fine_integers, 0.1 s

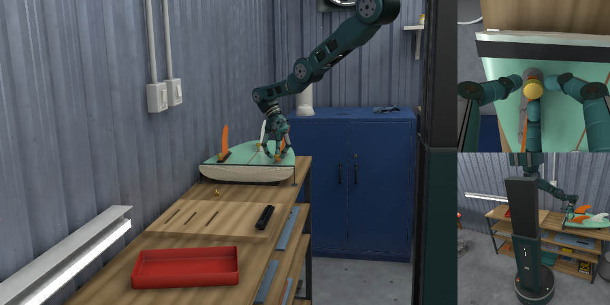R 435 -298 116, 3 -3 -100, 87 -50 4, 33, tips 0 -25 152, 21 12 152, -22 12 152. Base. Camera 202 1680 587, 21 -95 -22, -98 -20 -4
43547,-29804,11648,26858,15580,178,3255,0,-2489,15223,2073,1197,15216,-2156,1245,15225,0,0,0

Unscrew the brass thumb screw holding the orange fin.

43464,-29861,11636,29857,8763,309,3284,0,-2491,15219,2095,1194,15221,-2148,1283,15221,-1,0,0
